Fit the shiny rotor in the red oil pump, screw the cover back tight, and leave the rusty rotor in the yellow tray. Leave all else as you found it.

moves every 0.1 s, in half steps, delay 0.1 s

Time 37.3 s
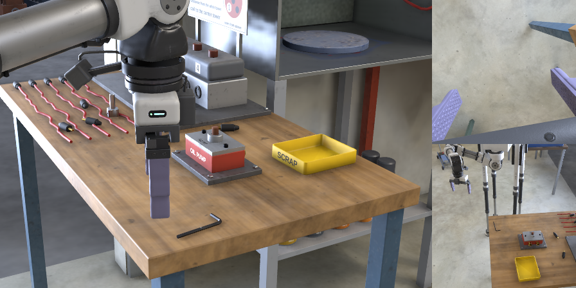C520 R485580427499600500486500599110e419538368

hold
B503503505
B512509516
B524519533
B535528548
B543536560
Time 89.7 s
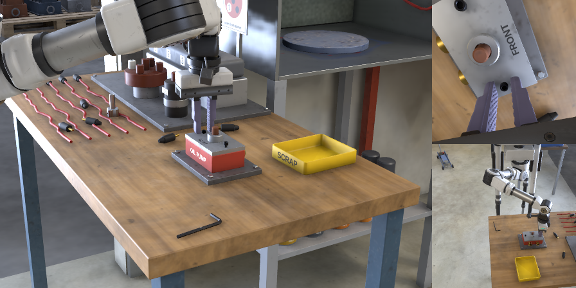C520 R497614576500600500405500470018e486536488

R500500500498486499500
R500500500498476499500
R500500500500452500500
R500500500500426500500
R500500500500400500500
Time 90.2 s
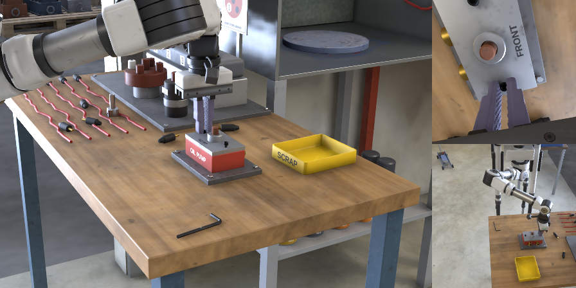C520 R497614576500600500416500446008e486538487

R500500500500384500500
R500498500500376500500e509534493
R501498498500376500500
R501498498500376500500
R501498498501376498500
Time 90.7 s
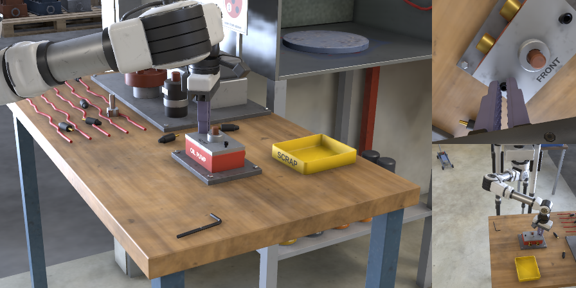C520 R497614576499600500503500400008e488545486

R501498498501376498500
R501498498498376499500
R501498498498374499500
R501498498498374499500
R501498498500376500500
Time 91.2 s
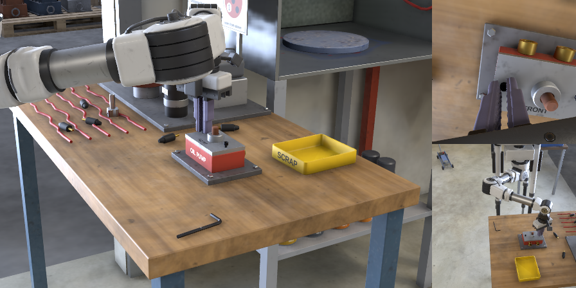C520 R496614576500600500591500458008e489551486

R502498496500376500500
R502498496501376498500
R502498496499376497500
R502498496499376497500
R502498496498374499500
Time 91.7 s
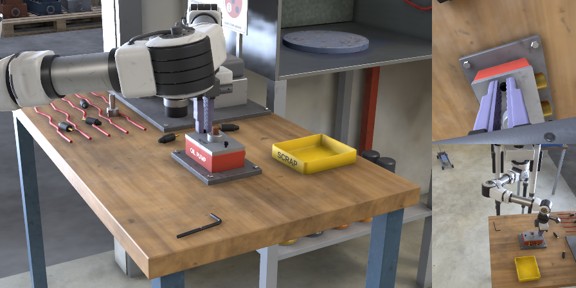C520 R496614576500600501579500561008e490555485

R503498497498374499500e503520499
R503498497499376497500
R503498497499376497500
R503498497499376497500
R503498497498376499500
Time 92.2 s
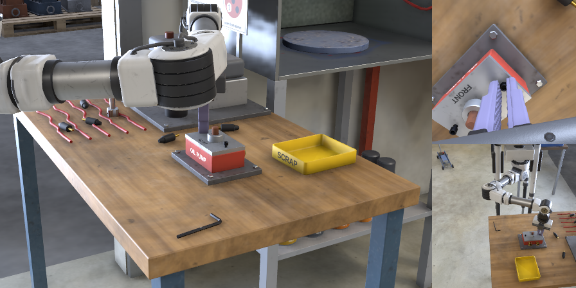C520 R496614576500600500470499595008e491559485

R503498497499376497500
R503498497499376497500
R503498497499384497500
R503498499498424499500
hold
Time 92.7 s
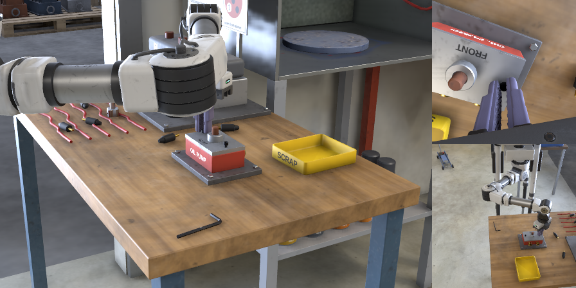C520 R496614576500600500405500532008e491561485

hold
R503498499500500500500
hold
hold
R500500500500500500500
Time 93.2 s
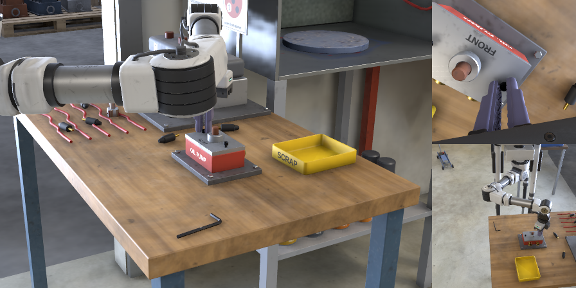C520 R496614576499600500403499526008e491561485

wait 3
R503500499500504500510
R503498499500508500506
R503498499500514500500
R501498498500524500500
R500500500500550500500
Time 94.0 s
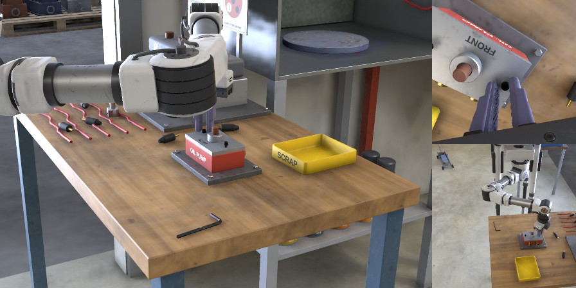C520 R497614576500600500408500539014e491561485

R500500500500576500500
R500500500500600500500
R500500500500616500500
R500500500500624500500
R500500500502626501500
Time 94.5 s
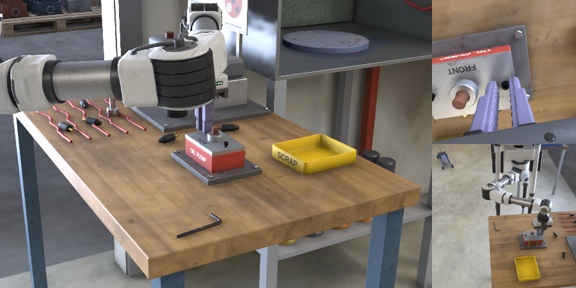C520 R497614576500600500467500595014e490558485

R500500500502626501500e499494502
R500500500500626500500
R499502502500624500500
R500500500502624501500
R500500500502626501500
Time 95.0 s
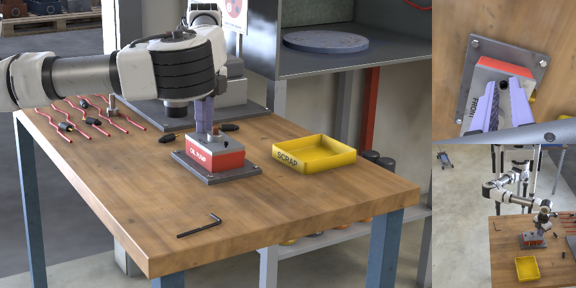C520 R497614576500600500577500564014e490555485

R500500500502626501500
R500500500500626500500
R498500499500626500500
R500500500500626500500
R500500500502626501500
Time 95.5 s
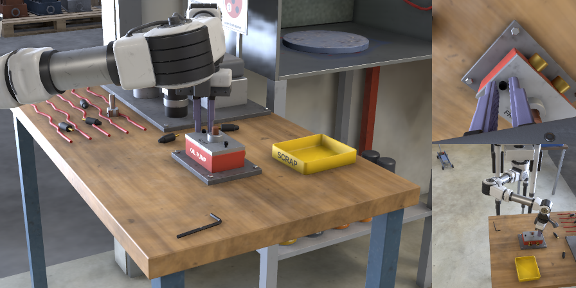C520 R497614576500600500595500469014e489549486

R500500500502626501500
R500500500502626501500e497484503
R500500500500624500500
R500500500500624500500
R500500500500626500500
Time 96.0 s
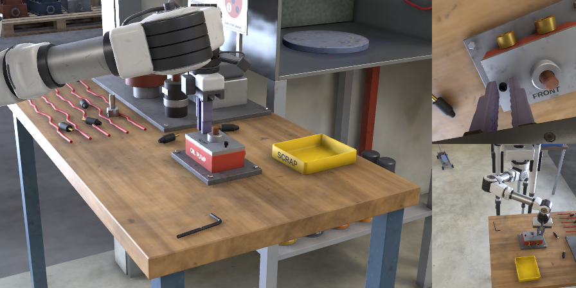C520 R497614576500600500515500401014e488544486

R500500500502626501500
R500502500502626501500
R500500500502626501500
R500500500499626502500
R499500502499618502500e492476508
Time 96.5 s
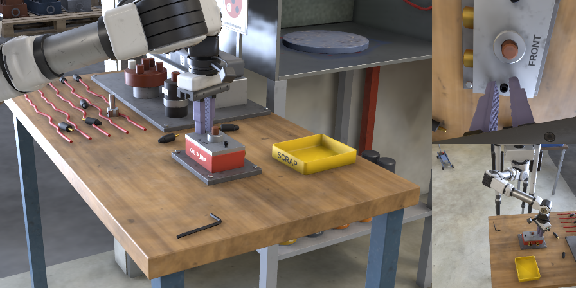C520 R497614576500600500412500452014e486536487

R499500502500576500500
R500500500500530500500
hold
R500500500500500500500
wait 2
R500500500500498500486
